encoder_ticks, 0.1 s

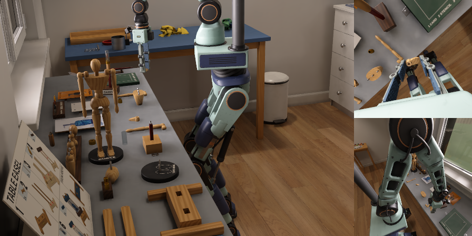R joints 6 17 -2 139 2 24 8, 340 -42 120, 0 0 -100, -30 -95 0, 45. Torso joints 377. Base. Camera 171 2135 723, 1 -93 -37, -100 1 -5
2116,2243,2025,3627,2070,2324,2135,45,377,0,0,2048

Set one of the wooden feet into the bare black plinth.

2115,2242,2024,3629,2069,2323,2137,35,377,0,8,2050
